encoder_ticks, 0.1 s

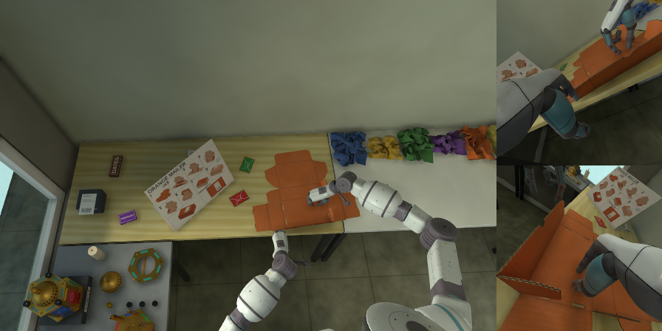R joints 78 34 -76 76 94 -54 -47, 759 -69 823, -1 0 -100, 21 98 0, 7, tips 22 37 153, 24 76 154, 8 54 90. L joints 33 47 -42 127 7 -71 55, 584 174 850, 18 0 -98, -98 5 -18, 41, tips 21 -16 153, 22 -100 154, 8 -55 93. Torso joints 514. Base. Camera 130 401 2578, 47 -8 -88, -20 -98 -1
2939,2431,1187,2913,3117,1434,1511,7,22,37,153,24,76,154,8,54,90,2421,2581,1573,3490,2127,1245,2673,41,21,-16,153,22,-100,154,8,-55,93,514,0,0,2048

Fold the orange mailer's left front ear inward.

2932,2426,1188,2903,3119,1441,1499,0,22,44,151,24,73,153,8,54,90,2447,2566,1565,3462,2134,1253,2666,41,21,-17,153,21,-100,155,8,-54,92,513,0,0,2048
